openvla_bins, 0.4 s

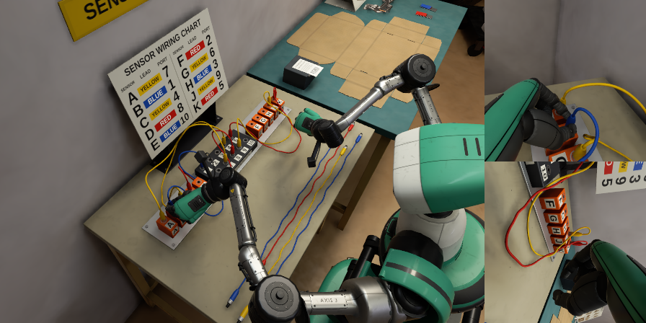R 235 -119 1183, 39 -4 92, -83 -45 33, 10, tips 15 29 124, 15 65 125, 7 43 74, -10 40 66, -22 39 60. L -206 127 999, -57 12 81, 59 -62 51, 1, tips 16 -36 124, 16 -58 126, 7 -45 62, -10 -43 56, -22 -42 51. Base. Camera 1805, 2 -63 -78

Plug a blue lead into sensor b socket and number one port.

128 128 128 128 128 128 27 128 128 128 128 128 128 128 128 128 128 128 128 128 128 128 128 128 128 128 128 128 0 128 128 127 128 129 128 128 128 128 128 128 128 128 128 128 128 128 128
